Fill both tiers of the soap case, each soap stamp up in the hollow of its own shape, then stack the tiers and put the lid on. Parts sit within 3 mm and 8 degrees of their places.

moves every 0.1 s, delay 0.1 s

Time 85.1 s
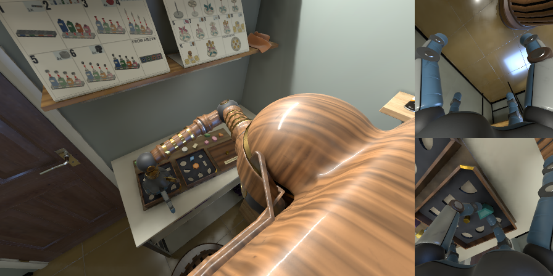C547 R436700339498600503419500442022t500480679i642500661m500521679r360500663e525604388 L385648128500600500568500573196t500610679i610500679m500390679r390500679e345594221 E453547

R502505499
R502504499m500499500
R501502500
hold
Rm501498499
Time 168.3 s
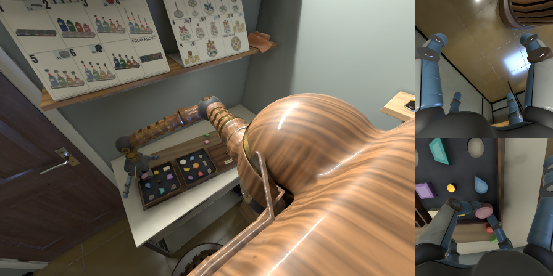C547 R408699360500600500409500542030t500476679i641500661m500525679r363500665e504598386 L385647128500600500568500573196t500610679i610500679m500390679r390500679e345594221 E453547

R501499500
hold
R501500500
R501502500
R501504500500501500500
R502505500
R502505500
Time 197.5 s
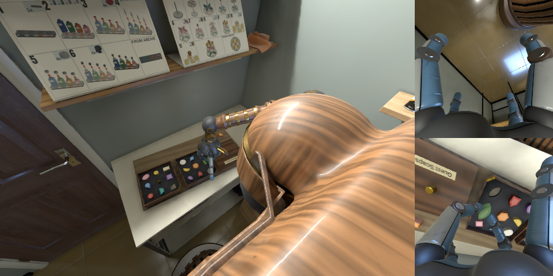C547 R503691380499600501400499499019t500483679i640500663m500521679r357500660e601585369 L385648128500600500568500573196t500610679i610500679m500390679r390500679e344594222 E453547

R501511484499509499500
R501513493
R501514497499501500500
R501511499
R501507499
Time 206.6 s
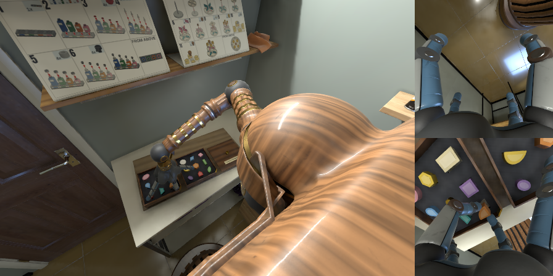C547 R450698347500600500564500423026t500479679i643500661m500525679r361500664e533584393 L385648128500600500568500573196t500610679i610500679m500390679r390500679e344594221 E453547

hold
hold
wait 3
R502500500
hold
hold
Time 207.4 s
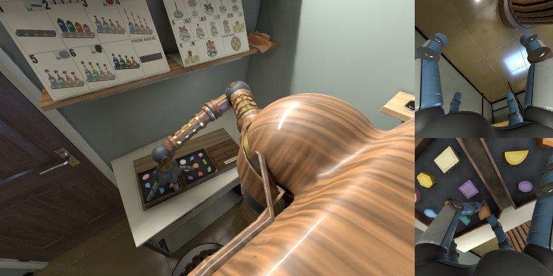C547 R450699347500600500564500423026t500479679i643500661m500525679r361500664e533585393 L385648128500600500568500573196t500610679i610500679m500390679r390500679e345594221 E453547

hold
R501502500
R501504501
R502505500
R502505500
R501503500
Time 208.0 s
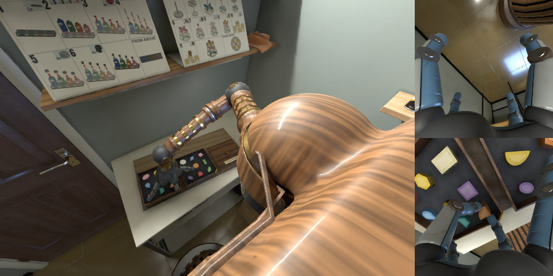C547 R451701347500600500564500423026t500479679i643500661m500524679r361500664e534586393 L385648128500600500568500573196t500610679i610500679m500390679r390500679e345594221 E453547

R501501499
hold
hold
Rt500501500i499500500r496500497
R501501499500499500500i499500500m500499500r499500499
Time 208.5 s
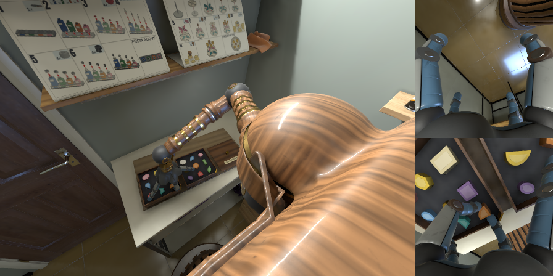C547 R450701347500600500564500423026t500478679i642500661m500523678r361500664e533587393 L385648128500600500568500573196t500610679i610500679m500390679r390500679e345594221 E453547

R501500500t500500499i501500500m500501500r499500500
R501497500t500499499m500502500
R501487499t500498499m500503500r499500499
R501478499t500497500m500503500r502500502
R501480500500501500500t500494500i501500499m500505500r499500500
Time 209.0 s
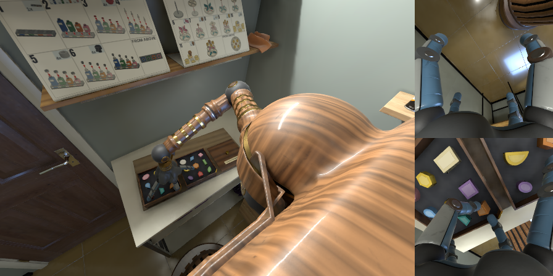C547 R451697347500600500564500423030t500476679i643500660m500525678r361500663e534585393 L385648128500600500568500573196t500610679i610500679m500390679r390500679e345594221 E453547

R501487500i502500498m500503500r496500497
Ri503500498r494500495
hold
Rr496500496
R501499500
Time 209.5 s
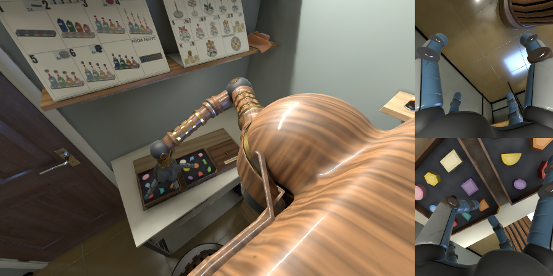C547 R451693347500600500564500423038t500471679i646500658m500529678r356500660e534581394 L385648128500600500568500573196t500610679i610500679m500390679r390500679e345594221 E453547

Rm500501501
Rt500488504i495500504m500512504r502500501
Rt500464508i484500512m500538508r512500508
Rt500444505i473500517m500563503r523500513
Rt500442497i471500515m500565495r523500511
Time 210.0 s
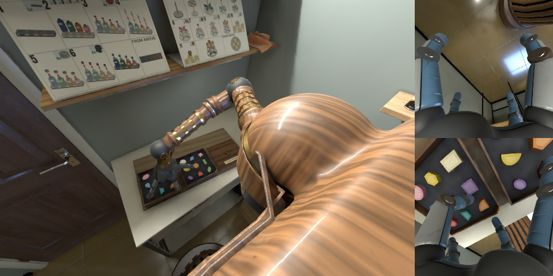C547 R451693347500600500564500423112t500434687i630500669m500565687r373500672e534581394 L385648128500600500568500573196t500610679i610500679m500390679r390500679e345594221 E453547

Rt500457492i480500509m500544492r517500506
Rt500476493i490500504
Rt500490497
hold
Rt500500501
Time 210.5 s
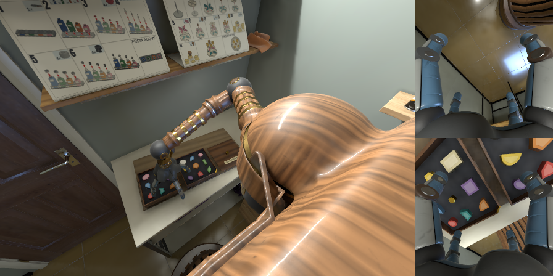C547 R451693347500600500564500423196t500390679i610500678m500609679r390500679e534581394 L385648128500600500568500573196t500610679i610500679m500390679r390500679e345594221 E453547

Rt500508500i496500500m500497500r504500500
R500500500500502500500t500513500i491500500m500491500r509500500
R499501500500503500500i488500500m500488500r513500500
R497501501500505501500t500508500i488500500m500489500r512500500
R494501501500508501500t500505500i488500500m500489500r512500500
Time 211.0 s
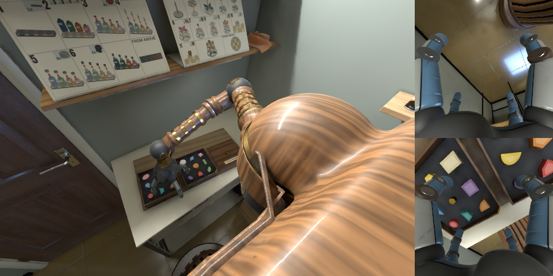C547 R450693347500600500561500421176t500402679i598500679m500598679r402500679e534582394 L385648128500600500568500573196t500610679i610500679m500390679r390500679e345594221 E453547

R492501502500512500500t500505500i488500500m500489500r512500500e492505499
R491501502500514500500t500505500i488500500m500489500r512500500
R490501503501514500500t500507500i488500500m500489500r512500500
R490501503501515500500t500508500i488500500m500488500r512500500
R490500503500515500500t500508500i488500500m500488500r512500500
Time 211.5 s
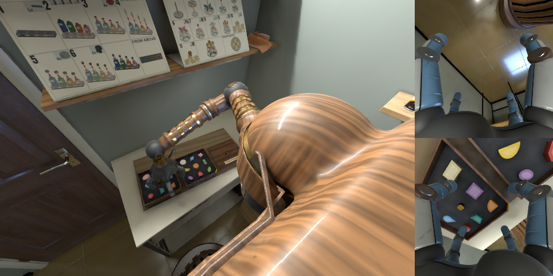C547 R444694349500600500540500408149t500412679i580500679m500581679r421500679e532586393 L385648128500600500568500573196t500610679i610500679m500390679r390500679e345594221 E453547

R491499503500514500500t500509500i488500500m500488500r512500500
R490499502500514500500t500509500i488500500m500488500r512500500
R489500502500514501500t500510500i488500500m500488500r512500500
R490500503500515501500t500509500i488500500m500488500r512500500
R491499503500515500500t500511500i488500500m500488500r512500500
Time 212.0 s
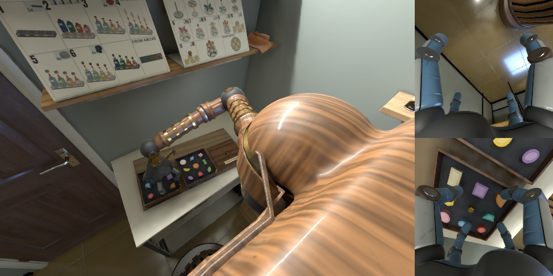C547 R438694351500600500509500400112t500429679i559500679m500560679r441500679e529592392 L385648128500600500568500573196t500610679i610500679m500390679r390500679e345594221 E453547

R490499502500514500500t500512500i488500500m500488500r512500500
R490500502501514500500t500512500i488500500m500487500r512500500
R490500503501514500500t500513500i488500500m500487500r512500500
R490500503500514501500t500513500i488500500m500487500r512500500e492505498
R492501503500512501500t500513500i487500500m500487500r512500500
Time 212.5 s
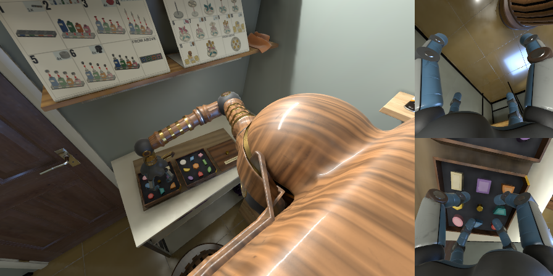C547 R431695352500600500481500402073t500449679i541500679m500541679r459500679e525596391 L385648128500600500568500573196t500610679i610500679m500390679r390500679e345594221 E453547

R494502502500510500500t500513500i489500500m500489500r511500500
R497503500500507500500t500513500i494500500m500494500r506500500
R499504500t500513499i496500499m500496499r504500499
R500506500500501500500t500508497i487500495m500487495r513500495
R501507500t500502500i499500500m500499500r501500500
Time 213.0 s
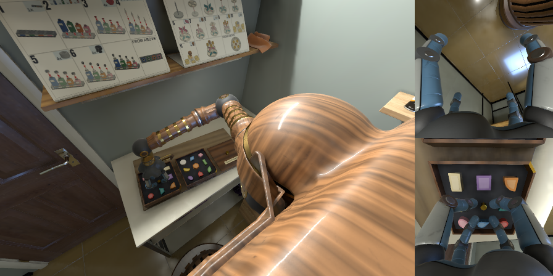C547 R429697353500600500470500405043t500468679i530500679m500530679r470500679e523598390 L385648128500600500568500573196t500610679i610500679m500390679r390500679e345594221 E453547

R501504500t500503499i497500499m500496499r503500499
R501501500t500510496i489500494m500489494r511500494
Rt500499500i501500500m500501500r499500500
Rt500497502i507500503m500507503r493500503
R501500500t500497503i506500505m500506505r494500505
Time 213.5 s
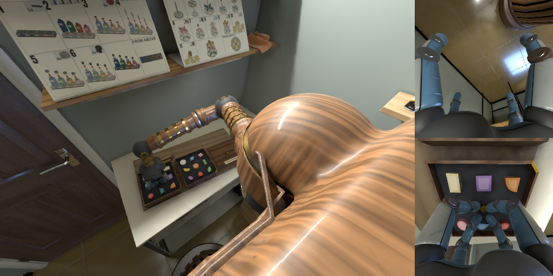C547 R429698353500600500470500405030t500473677i522500676m500522676r478500675e523599389 L385648128500600500568500573196t500610679i610500679m500390679r390500679e345594221 E453547

R501505500t500502501i499500502m500499502r500500502
R501511500t500504500m500496500r504500500
R501511500t500505500i494500500m500494500r505500500
R501507500t500505500i495500500m500495500r505500500
R501503499t500505500i495500500m500495500r505500500
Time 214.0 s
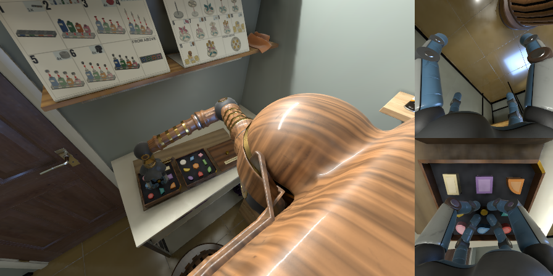C547 R429703353500600500470500405026t500476679i522500679m500522679r477500679e522602388 L385648128500600500568500573196t500610679i610500679m500390679r390500679e345594221 E453547

R502501499t500505500i494500500m500494500r505500500
R502501500t500505500i495500500m500495500r505500500
Rt500505500i494500500m500494500r505500500
Rt500503500i499500500m500499500r501500500
Rt500502498i495500497m500495497r505500497
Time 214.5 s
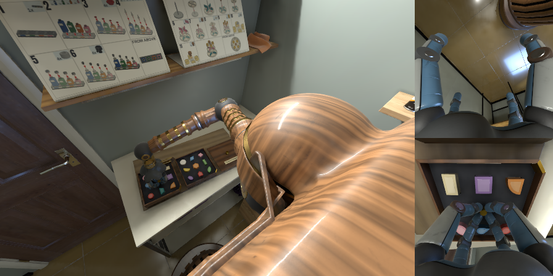C547 R429703353500600500470500405015t500482680i517500680m500517680r482500680e522602389 L385648128500600500568500573196t500610679i610500679m500390679r390500679e345594222 E453547

Rt500505496i490500494m500490494r510500494
Rt500506496i488500493m500488493r511500494
Rt500507496i487500493m500488493r512500493
R501498500t500509495i486500492m500486492r514500492
R501495501
R501488500i485500492m500486492
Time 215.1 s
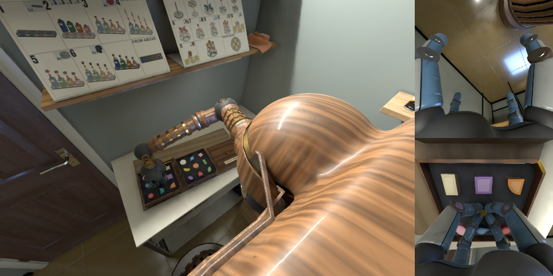C547 R429703353500600500470500405013t500483678i516500679m500515678r483500678e522602388 L385648128500600500568500573196t500610679i610500679m500390679r390500679e345594221 E453547

R501480499
R502475499
R502472500e500484505
R504477502e502487504
R508485504e507491503
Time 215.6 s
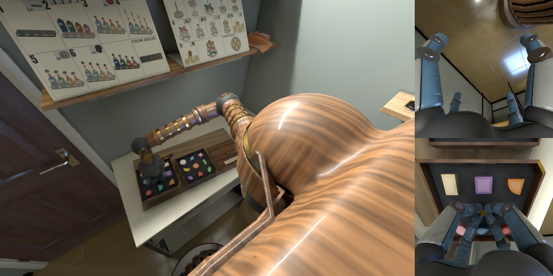C547 R429691353500600500470500405013t500483678i516500679m500515678r483500678e524596390 L385648128500600500568500573196t500610679i610500679m500390679r390500679e345594221 E453547

R517490508e516492503
R526493513e526493503
R535496517e535493502
R540497520e541490501
R543498521e543492498
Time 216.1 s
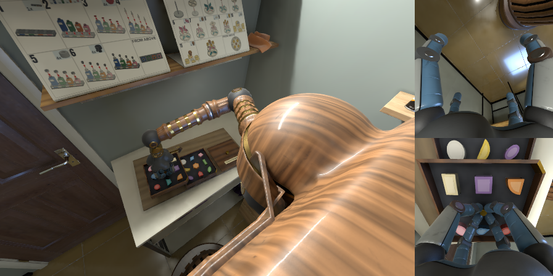C547 R442688360500600500470500405013t500483678i516500679m500515678r483500678e536592392 L385647128500600500568500573196t500610679i610500679m500390679r390500679e345594221 E453547

R543499521e542492496
R542499521e542489495
R541498521e541489493
R542498521e541489491
R542498520e538488490
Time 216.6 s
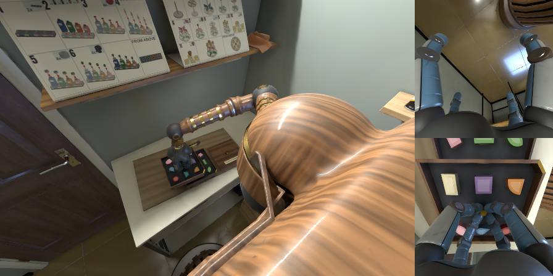C547 R465689372500600500470499405013t500483678i516500679m500515678r483500678e562587389 L385648128500600500568500573196t500610679i610500679m500390679r390500679e344594221 E453547

R536499517e530489491
R528501513e523493492
R518502509e513496495
R510503505
R504504501
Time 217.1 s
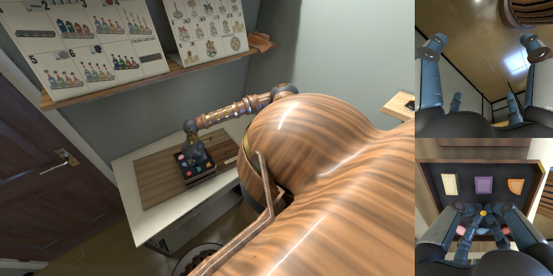C547 R481690380500600500470499405013t500483678i516500679m500515678r483500678e578582384 L385648128500600500568500573196t500610679i610500679m500390679r390500679e344594221 E453547

R502505499
R501503499
R500500499
hold
hold
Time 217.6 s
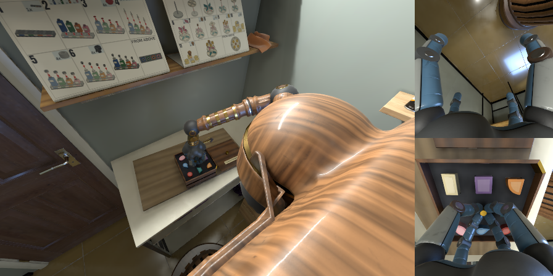C547 R481693380500600500470500405013t500483678i516500679m500515678r483500678e578584383 L385648128500600500568500573196t500610679i610500679m500390679r390500679e344594221 E453547

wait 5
R500500498
R500503498
R500504499500500499500
R500503499
R500502498
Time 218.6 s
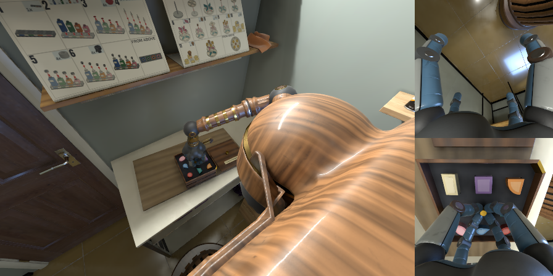C547 R481694380501600500470500405013t500483678i516500679m500515678r483500678e577585383 L385648128500600500568500573196t500610679i610500679m500390679r390500679e344594221 E453547

R501501499
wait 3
R501500499t500506497i489500494m500490495r511499495
Rt500502499i496500498m500496498r504500498
R501499499t500499500i501500500m500501500r499500500
R501497499t500499500i501500500m500501500r499500500
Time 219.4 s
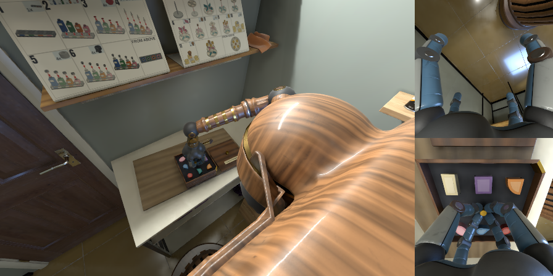C547 R481696380501600500470500405014t500482678i516500679m500516679r483500679e577586384 L385648128500600500568500573196t500610679i610500679m500390679r390500679e344594221 E453547

R501493499t500498500i502500500m500502500r498500500
R500488499t500498499i502500499m500502499r498500499
R500484499t500495500i507500500m500507500r494500500
R501482500t500489500i513500500m500513500r489500500
R505487501t500490501i512500501m500512501r489500501
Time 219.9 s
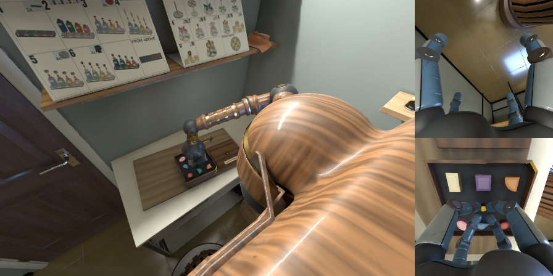C547 R481690380501600500470500405025t500477678i521500678m500521678r478500679e578583384 L385648128500600500568500573196t500610679i610500679m500390679r390500679e344594221 E453547

R510494504i508500500r493500500
R520497510
R531497515m500502500
R542498520500500501500r499500500e533486483
R549499524
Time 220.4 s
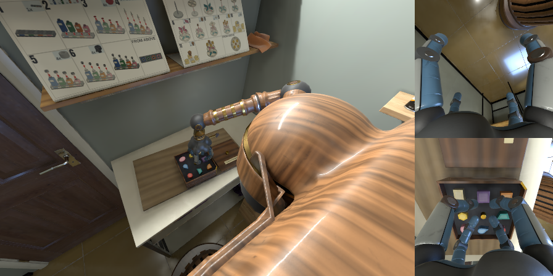C547 R492687386501600500470500405043t500468679i531500679m500531679r469500679e586578380 L385648128500600500568500573196t500610679i610500679m500390679r390500679e344594221 E453547

R551499526
R551500525
R551500525
R549499525e524489480
R543501521e519493483
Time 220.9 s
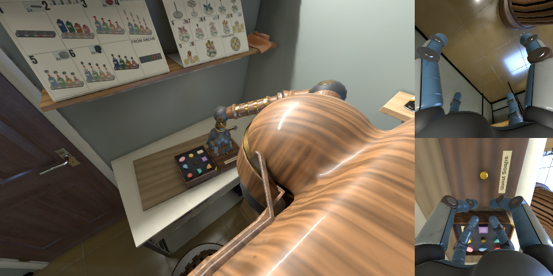C547 R520687400500600499470499405044t500468679i531500679m500532679r468500679e606571367 L384648128500600500568500573196t500610679i610500679m500390679r390500679e344594222 E453547

R535505517501500500500e514496487
R523510511
R512515506
R505519501
R501520499
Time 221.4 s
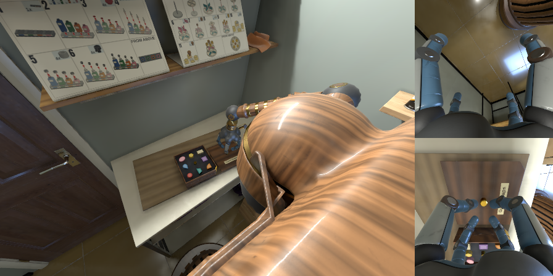C547 R534693408500600500470499405044t500468679i531500679m500532679r468500679e612571361 L384647128500600500568500573196t500610679i610500679m500390679r390500679e344594222 E453547

R500515499
R500507499
hold
R500500498
hold
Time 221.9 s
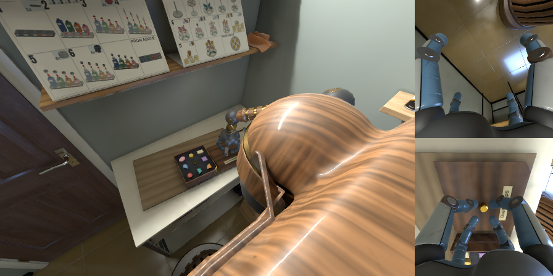C547 R534699408500600500470500405044t500468679i531500679m500532679r468500679e611576361 L384647128500600500568500573196t500610679i610500679m500390679r390500679e344594221 E453547

hold
R500506499t500503500i498500500m500497500r502500500
R500512499t500505500i496500500m500495500r505500500
R500512499t500505500i496500500m500495500
R501508499t500505500i496500500m500494500r505500500
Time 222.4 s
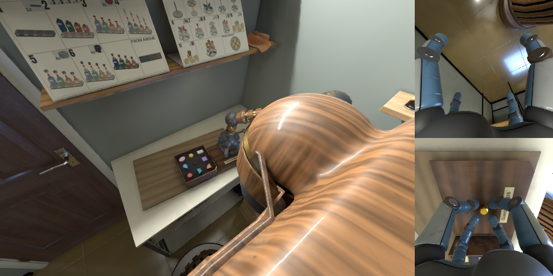C547 R534702408500600500470500405037t500472679i529500679m500529679r471500679e611578361 L384647128500600500568500573196t500610679i610500679m500390679r390500679e344594222 E453547

Rt500505500i495500500m500494500r505500500
R500500498t500505500m500494500r505500500
Rt500505500i495500500m500494500r505500500
Rt500506500i495500500m500494500r505500500
Rt500506500i495500500m500494500r505500500
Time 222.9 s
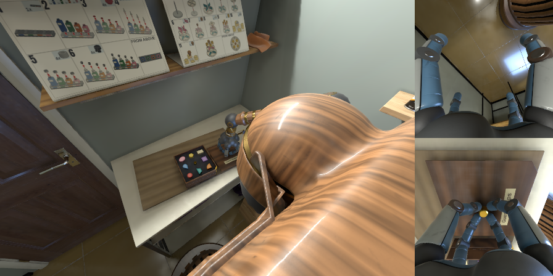C547 R534704408500600500470500405021t500480679i523500679m500520680r478500679e611580361 L384647128500600500568500573196t500610679i610500679m500390679r390500679e344594222 E453547

Rt500500499i495500500m500493499r506500500
Ri495500500m500498499r501500500
Rt500505498i498500499m500495497r503500498
Rt500509497i495500496m500492495r508500495
R500496499t500512495i490500493m500487493r513500493
R500491499i490500494m500486493
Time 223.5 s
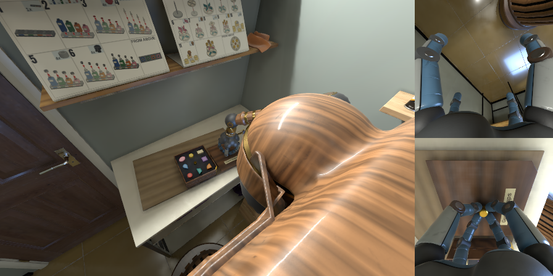C547 R534704408500600500470500405018t500481680i519500679m500518680r481500679e611580361 L384647128500600500568500573196t500610679i610500679m500390679r390500679e344594222 E453547

R500480499i490500495m500485493r513499494
R500470499t500511494i488499494m499484491r514499492
R501464499t500512494i487499493m499482491r516499492e503476499
R500465498t500513494i486499493m499482490r516499491e501476500
R500472499e502481499
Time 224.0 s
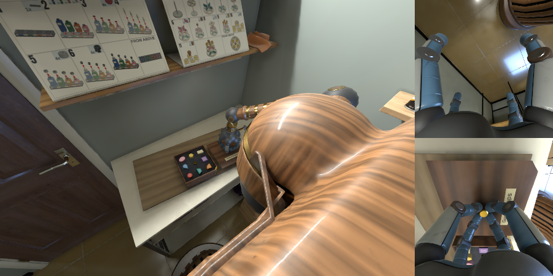C547 R534693408500600500470500405016t500482680i518500678m500518680r481500679e613572360 L385647128500600500568500573196t500610679i610500679m500390679r390500679e344594221 E453547

R499479499e500486500
R497486498
R493490496
R484494490
R475495486
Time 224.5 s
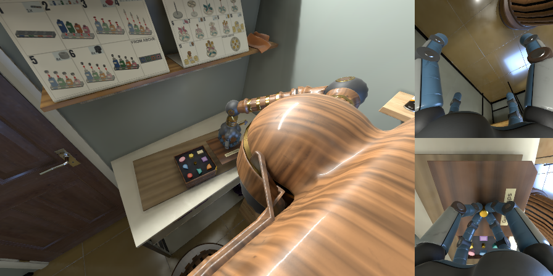C547 R532683407500600500470500405016t500482680i518500678m500518680r481500679e613565360 L384648128500600500568500573196t500610679i610500679m500390679r390500679e344594222 E453547

R467497482
R461498478
R458498477e477505521
R458498477e473507522
R459498477e473509521
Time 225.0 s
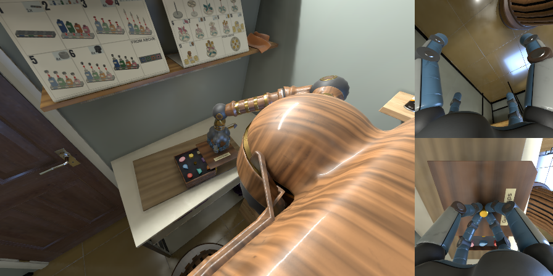C547 R513682397500600500470500405016t500482680i518500678m500518680r481500679e604568368 L384648128500600500568500573196t500610679i610500679m500390679r390500679e344594222 E453547

R459498477e470510521
R459498477e467511521
R460499478e466510520
R465500480499500501500
R472501484
